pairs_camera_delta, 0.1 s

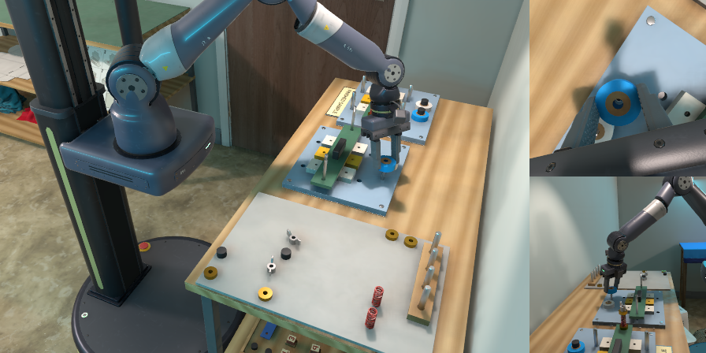R 300 -38 1143, 12 91 39, -90 26 -35, 45. Base. Camera 1531, 1 -79 -62

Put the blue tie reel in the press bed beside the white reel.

position x=+0 y=+4 z=+3 rotation rx=+0.0 ry=-0.4 rz=+0.5 grip=-10 | base forward=+0 left=+0 turn_left=+0.0
